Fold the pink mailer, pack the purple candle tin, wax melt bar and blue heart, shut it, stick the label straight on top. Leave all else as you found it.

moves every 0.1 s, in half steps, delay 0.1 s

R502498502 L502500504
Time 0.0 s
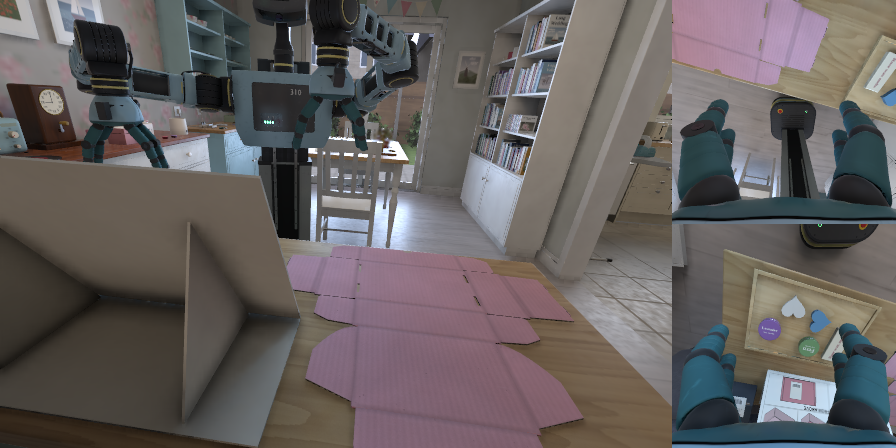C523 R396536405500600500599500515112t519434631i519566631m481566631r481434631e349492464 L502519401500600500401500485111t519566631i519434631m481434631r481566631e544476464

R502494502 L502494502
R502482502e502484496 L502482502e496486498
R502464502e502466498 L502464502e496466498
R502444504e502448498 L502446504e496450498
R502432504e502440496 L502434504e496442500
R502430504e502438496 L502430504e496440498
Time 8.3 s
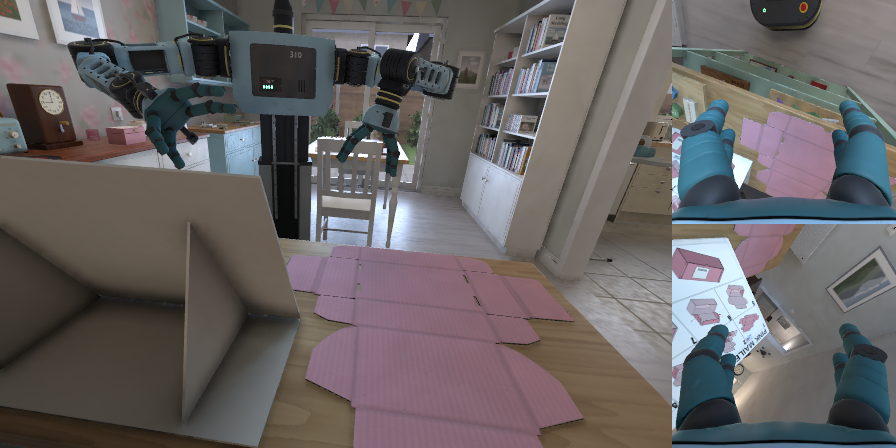C523 R447515376572527436561432540112t519434631i519566631m481566631r481434631e352485462 L525534431476597497596524515111t519566631i519434631m481434631r481566631e582483496

R432570532568544562500e504494494
R418580560574524570500e504492494
R418584592580502570500e502492496
R430572618582484564500e502494496
R442552634580470554500
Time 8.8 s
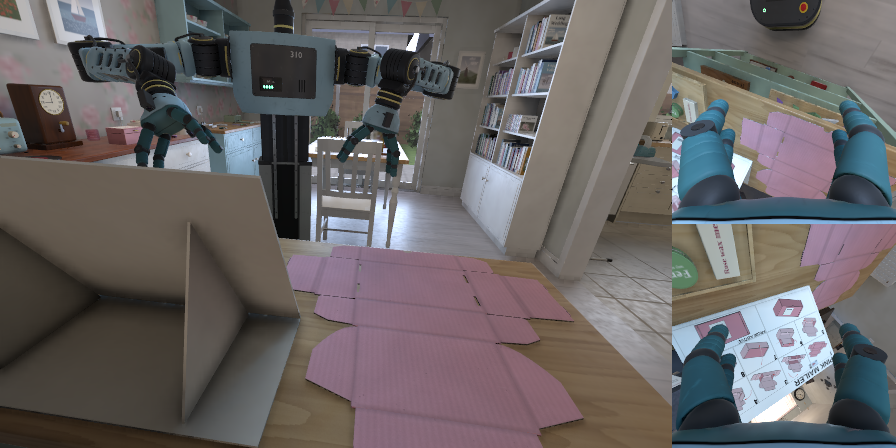C523 R433530386539577450590456501112t519434631i519566631m481566631r481434631e352484462 L526534431476597497596524515111t519566631i519434631m481434631r481566631e582483496

R454530636574462544500
R462512628566458532500
R470500612556460524500
R476494590544466516500
R484492564532474510500
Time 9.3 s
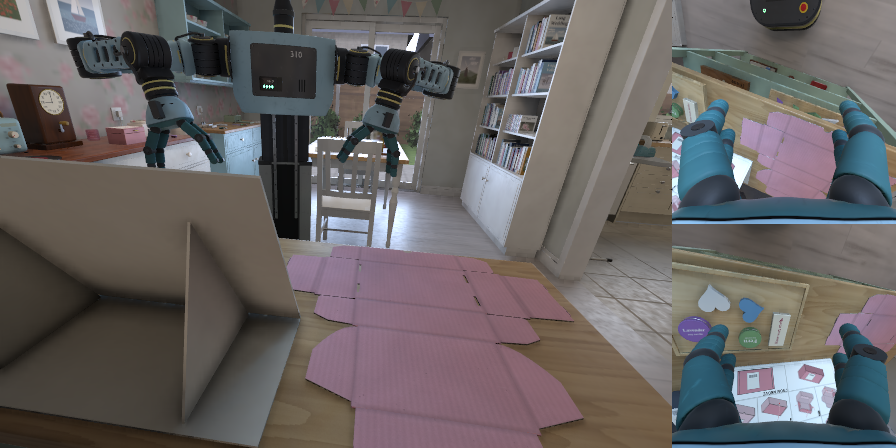C523 R426535408527596490596474509112t519434631i519566631m481566631r481434631e351482462 L526534431476597497596524515111t519566631i519434631m481434631r481566631e582482496

R490492540520484506500
hold
hold
hold
hold
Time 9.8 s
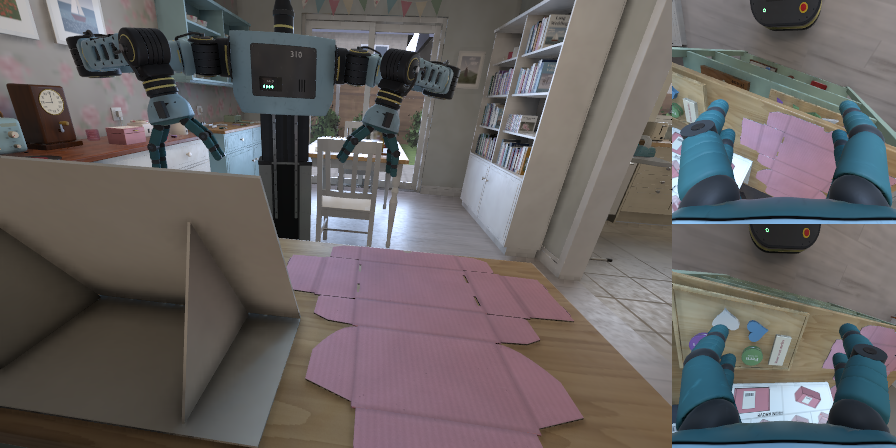C523 R424534415524597503596476515112t519434631i519566631m481566631r481434631e352482462 L526534431476597497596524515111t519566631i519434631m481434631r481566631e582482496

hold
hold
hold
R500498504
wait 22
B501502499
B505508497
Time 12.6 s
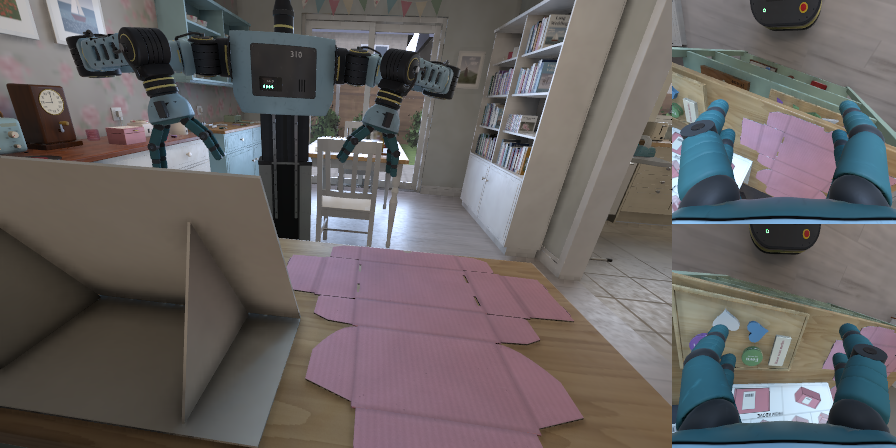C523 R424534415524597503596476515112t519434631i519566631m481566631r481434631e352482462 L526534431476597497596524515111t519566631i519434631m481434631r481566631e582482496

B510517494
B515526491
B520534488
L508502502 B525541486
B529547484
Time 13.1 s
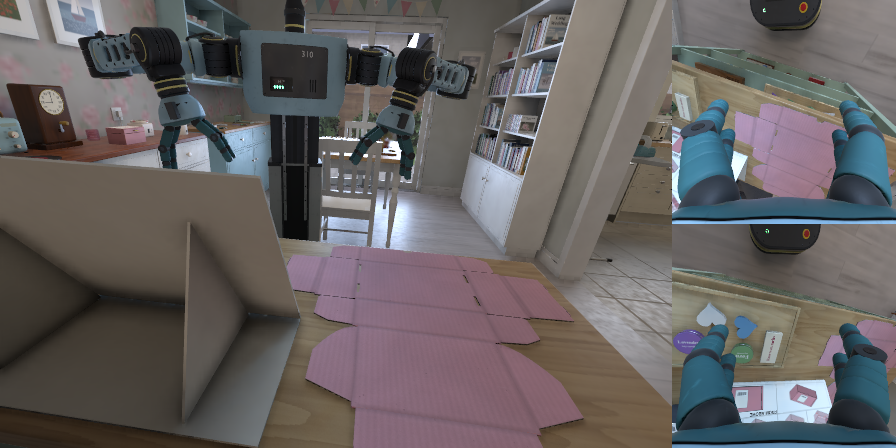C523 R433534411524597503596476512112t519434631i519566631m481566631r481434631e361482460 L535534424476597497596524512111t519566631i519434631m481434631r481566631e592483489

B532552482
B535557480
B537560478
B538562478
B538563478
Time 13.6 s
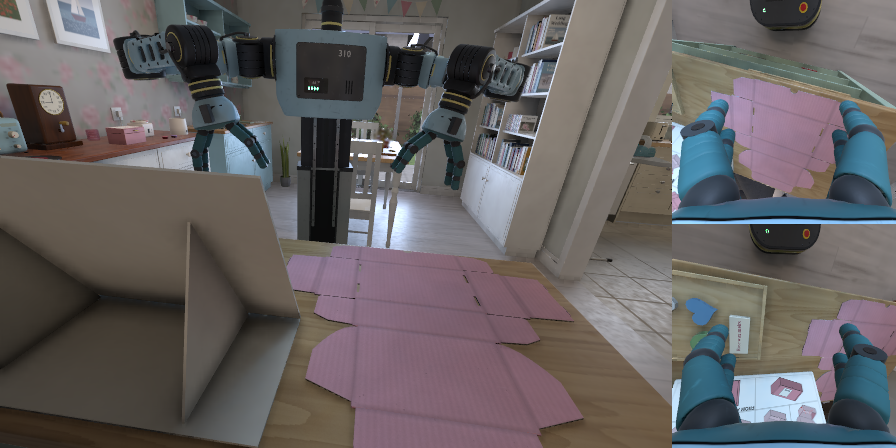C523 R455534400524597501597476505112t519434631i519566631m481566631r481434631e385482454 L558534406476597499597524506111t519566631i519434631m481434631r481566631e618483467

B538563478
B537561478
B535557480
B533553481
B530548483
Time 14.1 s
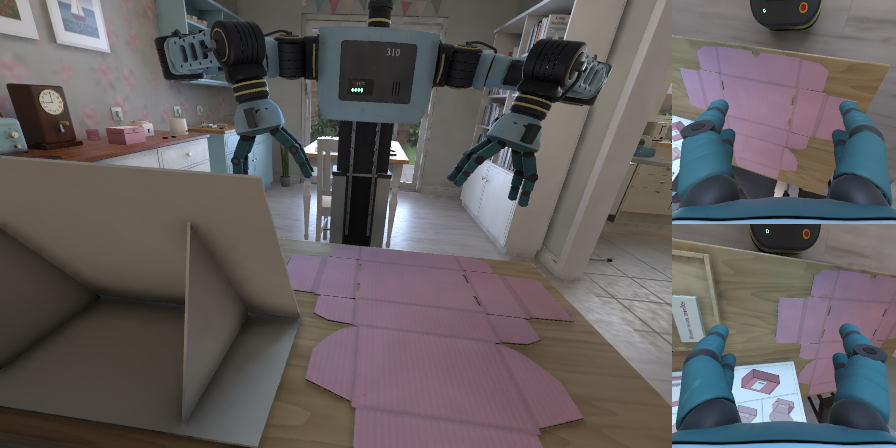C523 R479534386524597499597476498112t519434631i519566631m481566631r481434631e412482446 L581534384475597501597525498111t519566631i519434631m481434631r481566631e646482441

B526542485
B521535488
B516527490
B511519493
B505510497
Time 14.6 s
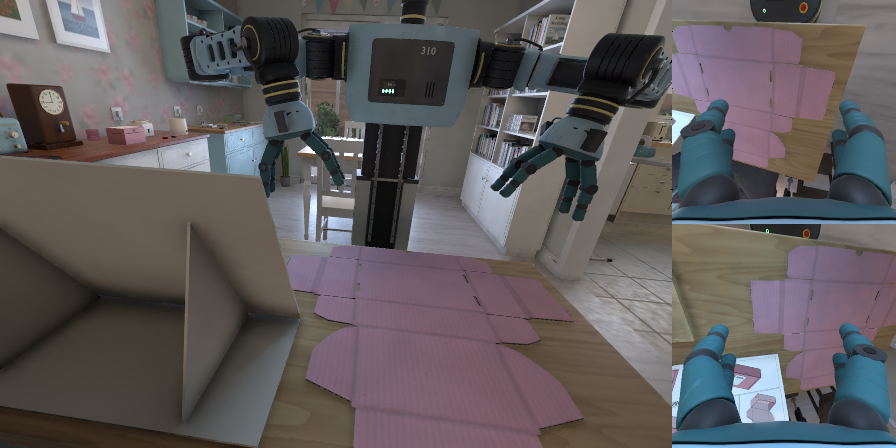C523 R492534377524597498597476493112t519434631i519566631m481566631r481434631e430482439 L595534370475597502597525494111t519566631i519434631m481434631r481566631e663482422

hold
hold
hold
hold
R502500500
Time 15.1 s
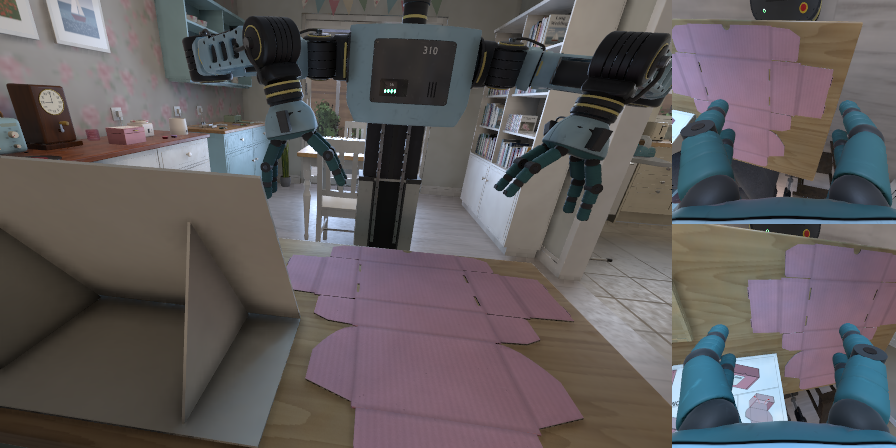C523 R492534377524597498597476493112t519434631i519566631m481566631r481434631e432482438 L595534369476597502597524494111t519566631i519434631m481434631r481566631e665482420

hold
hold
hold
R503508495t500507500i500493500m500493500r500507500 L497508495t500493500i500507500m500507500r500493500
R507520484t500512500i500488500m500488500r500512500 L492520483t500488500i500512500m500512500r500488500
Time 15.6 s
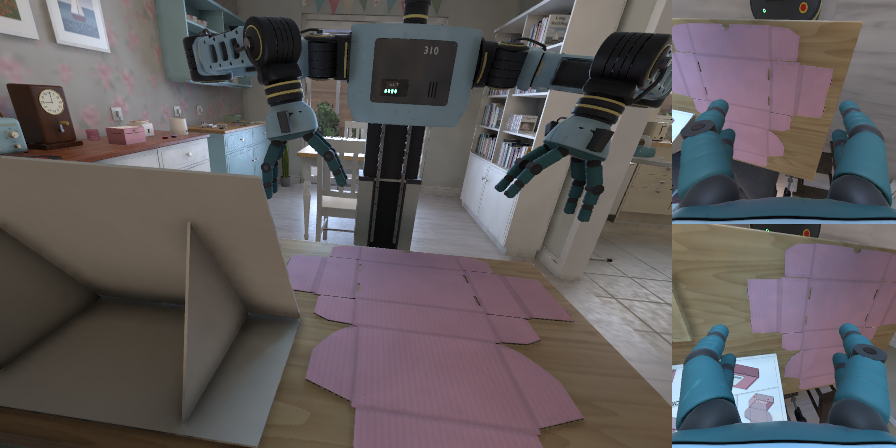C523 R493534376524597498597476493112t519436631i519565631m481565631r481436631e432482438 L595534369476597502597524494111t519564631i519435631m481435631r481564631e665483420

R513532475500502500500t500511500i500488500m500488500r500512500 L489532472500502500500t500489500i500512500m500512500r500488500
R515542468t500511500i500489500m500489500r500511500 L486540464t500489500i500511500m500511500r500489500
R516548463t500511500i500489500m500489500r500511500 L484546458t500489500i500511500m500511500r500489500
R518550461500502500500t500511495i500489496m500489496r500511496 L482550457498502500500t500489495i500511496m500511496r500489496
R519552459t500511488i500489491m500489491r500511491 L482552455t500489488i500511491m500511491r500489491
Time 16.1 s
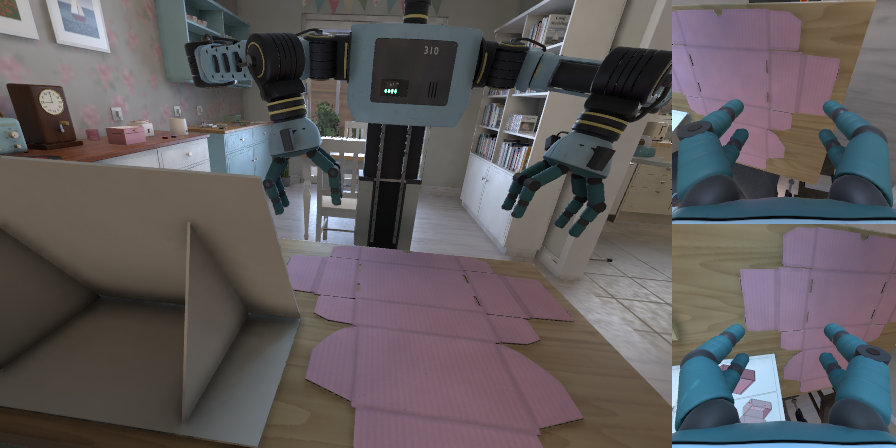C523 R495540371524597498597476492079t519453631i519548631m481548631r481452631e435484434 L593540363476597503597525493078t519547631i519452631m481452631r481548631e661485417

R519554457498504500500t500516482i500485484m500485484r500515484 L481552453498504500500t500484482i500515484m500515484r500485484
R519554457498504500500t500514485i500485484m500485484r500515484 L481552453t500486485i500515484m500515484r500485484
R519554457i500488487m500488487r500512487 L481552453i500512487m500512487r500488487
R519554457t500504499i500494498m500494498r500506498 L479552453498502498500t500496499i500506498m500506498r500494498
R519554457498504500500t500501499i500498497m500498497r500502497 L479552453498502498500t500499499i500502497m500502497r500498497
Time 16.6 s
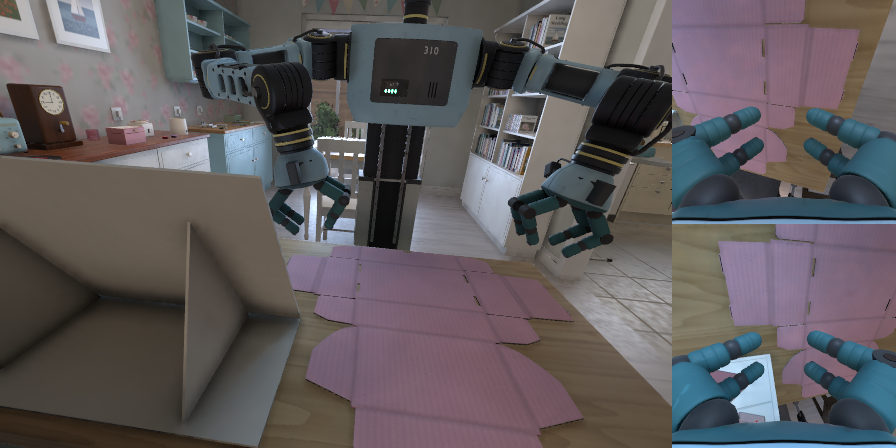C523 R499552361524597498597476491038t519473612i519527613m481527613r481473613e442490425 L589552353475597503596525491038t519527612i519473613m481473613r481527613e652490409

R519554457t500505497i500493497m500493497r500507497 L481554453498502498500t500495497i500507497m500507497r500493497
R519554459t500511493i500483490m500483490r500517490 L481554453t500489493i500517490m500517490r500483490
R518556461t500501499i500498499m500498499r500502499 L482556457498502500500t500499499i500502499m500502499r500498499
R517560465498502500500t500496501i500505500m500505500r500495500 L483558461498502500500t500504501i500495500m500495500r500505500
R513564477t500493503i500510503m500510503r500490503 L486562472t500507503i500491503m500491503r500510503
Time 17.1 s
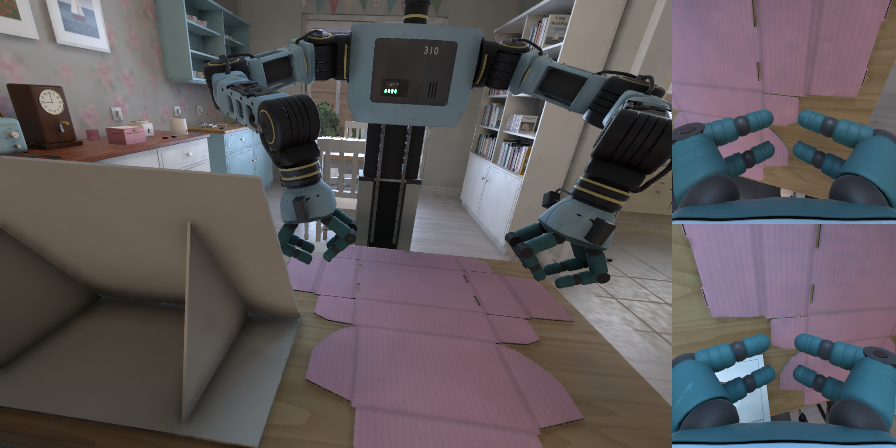C523 R502562354524597498596476489023t519479609i519518609m481519609r481482609e449494421 L586561345476597504596524489023t519521609i519481609m481481609r481518609e644494405

R511566485i500506501m500506501r500494501e535522482 L487566480i500494501m500494501r500506501
R508562492 L490564492
R506556499 L493558497
R504546501 L496550501e474514496
R503538503 L498540502e481510496
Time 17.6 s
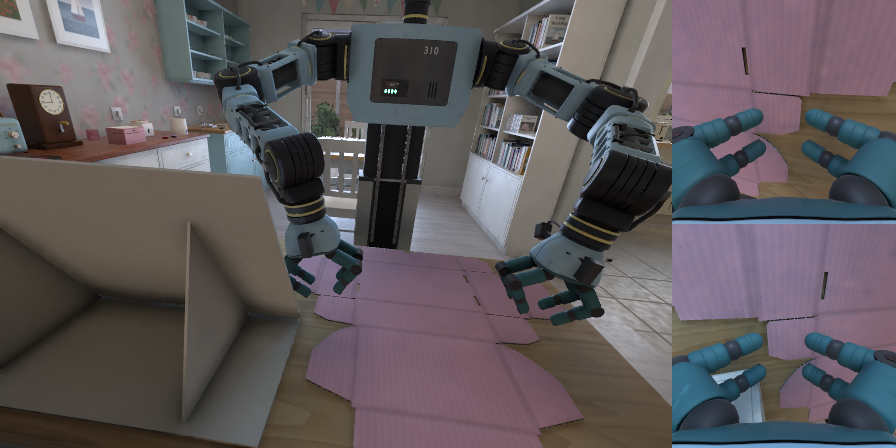C523 R504574351524597498596476489036t519474611i519526611m481526611r481474611e455498417 L583573341476597504596524489036t519526611i519474611m481474611r481526611e636499403

R502528502 L498530502
R500520502 L500522502
R500516502 L500516502
R500512502 L500514502
R500512502 L498512502
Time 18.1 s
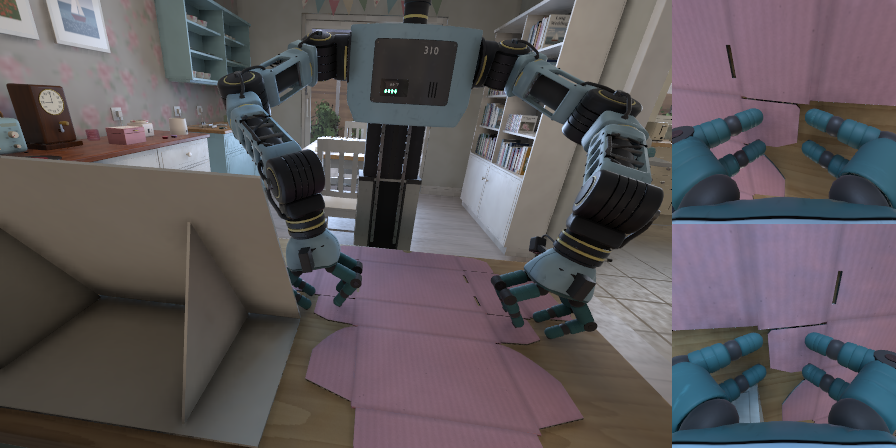C523 R504579351524597497596476489036t519474611i519526611m481526611r481474611e457501417 L583579341476597503596524489036t519526611i519474611m481474611r481526611e633501403

R500510502 L498512502
R498508502
hold
R500506502r500499501 L500506502
Lr500501501
hold
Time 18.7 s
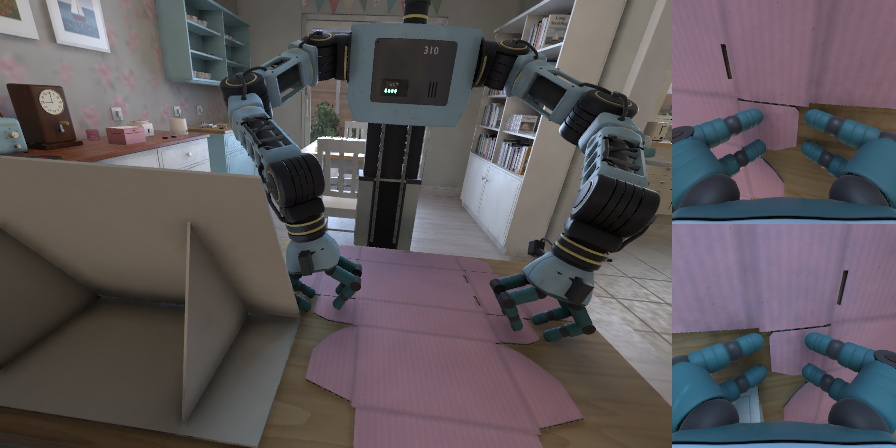C523 R504580351523597497597477489035t519475610i519526611m481526611r481475610e458502417 L583580341476597503596524489035t519525610i519474611m481474611r481525610e632502402

Rt500498502r500498502 Lt500502501
Lt500502502r500502502
R502502502t500497502 L497502503
R504502501r500497502 L494500501
R510500500t500497502 L490500502t500502502r500502502
R514502499 L486500503
R516502498r500498502 L484502504
R518502498 L482502504
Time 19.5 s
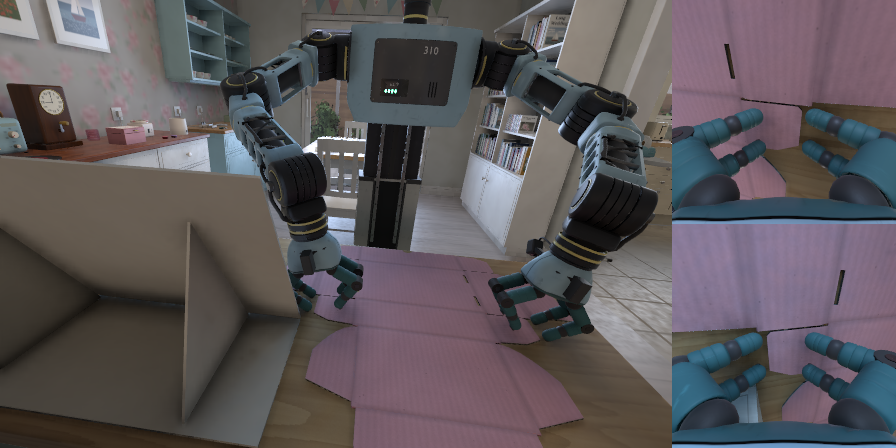C523 R505580351523597497597477489037t519473611i519526611m481526611r481473611e459502417 L582580341476597503596524489037t519527611i519474611m481474611r481527611e632502402

R515498501 L486496503
R513492501 L489490505
R509484502 L491482504
R509476502i500499500m500499500r500500501 L491476504i500501500m500501500r500499500
R511466502t500503499i500495498m500495498r500505498 L489468505t500496498i500505498m500505498r500494498
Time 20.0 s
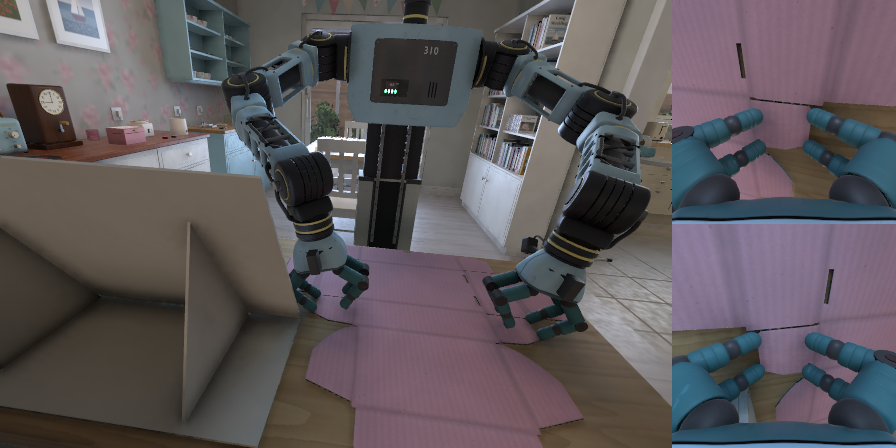C523 R507579350523597497597477489038t519472612i519526611m481526611r481472612e459501416 L580579341476597503596524489038t519528612i519474611m481474611r481528612e632501402

R516458500t500507496i500491496m500491496r500511495 L485460505t500492496i500510496m500510496r500489495
R525454501t500511494i500487493m500487493r500516491 L477454505500502500500t500489494i500513493m500513493r500484492
R536452498500500498500i500491495m500491495r500514493 L465450508500502502500t500492496i500508496m500508496r500487494
R551454497501500494500t500505499i500499500m500499500r500508497 L451452509501502506500t500497500i500499501m500499501r500495499
R560460495500500490500t500498502i500507504m500507504r500500501 L441460509502502510500t500502503i500493504m500493504r500500502
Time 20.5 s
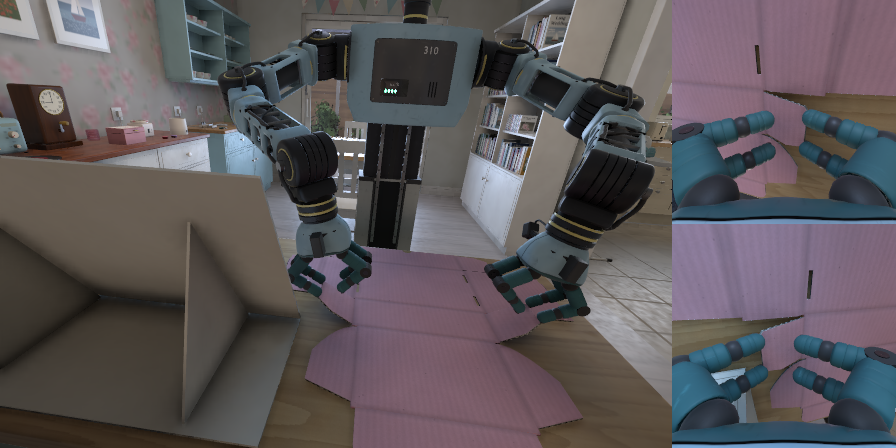C523 R508571350523597497597477488021t519478608i519515605m481515605r481478608e458499416 L578571342477597502597523489020t519522608i519485605m481485605r481522608e633498401

R569468495498500482500 L435468511502502518500t500503503r500502502
R572476494498500474500t500497502i500506503m500506503 L431476512504500526500t500502501i500495502m500495502r500501501
R572488494497500468500r500499502e514512497 L428488510505500532500t500502501i500496501m500496501r500501501
R570500494496500466500t500497502i500503501m500503501r500498502 L431498512506500534500i500497501m500497501r500502501
R562514494495500468500 L437514510505500530500t500503502
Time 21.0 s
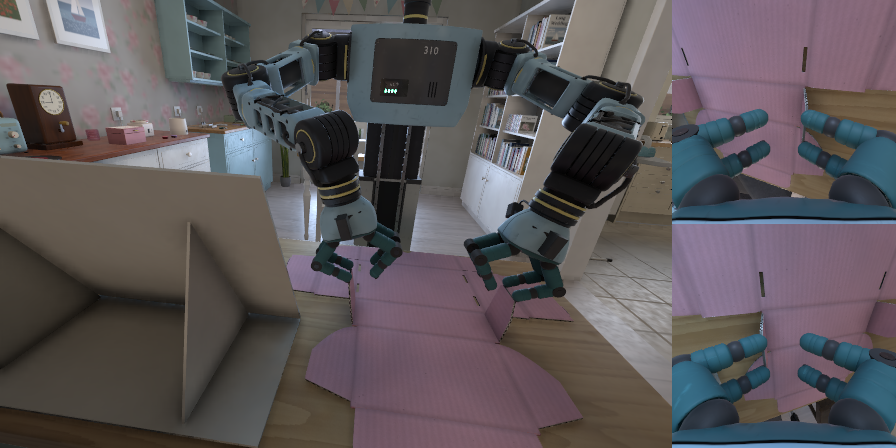C523 R520564349533594496593466488028t519478608i519522609m481522609r481478608e461498414 L567564343467594504594534489028t519522608i519478609m481478609r481522608e631498401

R551528497496500474500i500502501m500502501 L449528510504500526500i500498501m500498501r500503502
R538544497498500480500i500502501m500502501r500496503 L461544507502500520500t500504502
R529556500499500486500t500496503 L473556506501500514500
R520556499t500497502i500502501m500502501r500496502 L482558504500500510500t500504502i500498501m500498501r500505502e475524506
R513550503t500498501r500497501 L491550506r500504502
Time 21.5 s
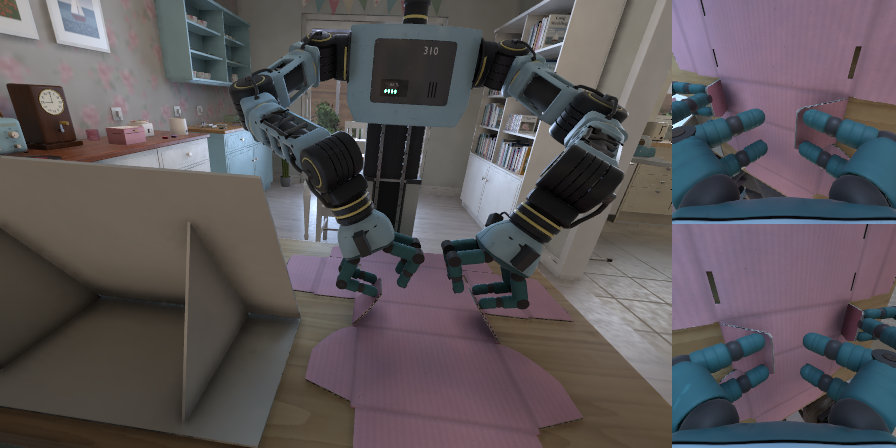C523 R530569347548588494587452489033t519475610i519525610m481525610r481476610e464503414 L557569344453588506587548489033t519525610i519475610m481475610r481523609e627504402

R505540505r500497501 L495540505
R503532503i500501500m500501500 L497530505
R502520502 L497520503
R498506500 L502506502
R482480504 L518480500
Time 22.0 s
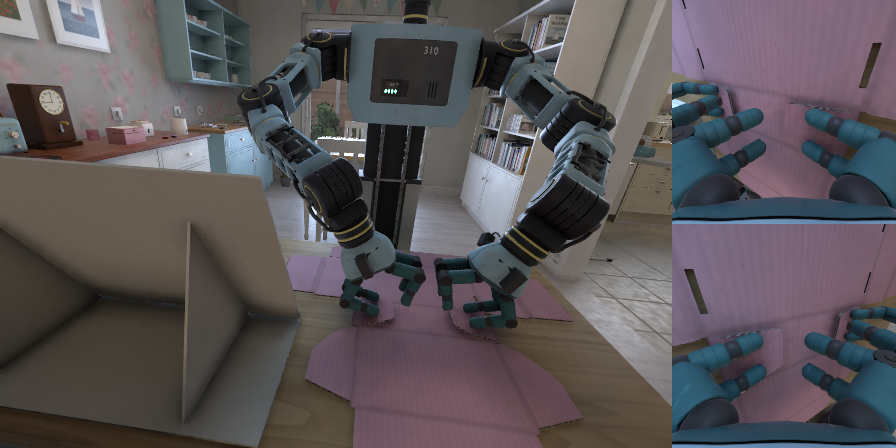C523 R532576347549587494586450489036t519474610i519526611m481526611r481474610e468507415 L555576345450587506586550489036t519526611i519474611m481474611r481526610e624506402

R462452506500500502500 L538452496500500498500r500502501
R432426509501500512500 L568426493497498488500
R409416516503498522500 L593416493497500478500
R390436529505498532500e434444515 L615436501497500468500
R385462542506500534500r500500499 L624462515496500466500r500500499
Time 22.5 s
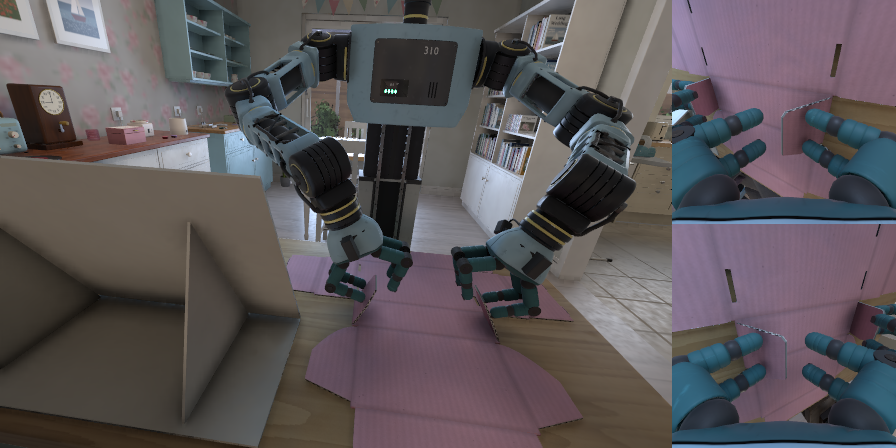C523 R522567348544590494589456489037t519474611i519526611m481526611r481473611e457501417 L565567343456590505589544489036t519527611i519474611m481474611r481527611e634500403

R408486576505500530500 L606486552497500470500e582468527
R445500609505500521500 L580500593499500478500e592476543
R476504637503500514500 L555504627
R495506651502500510500r500500501 L541508645500502490500
R502506655502500508500 L536508652
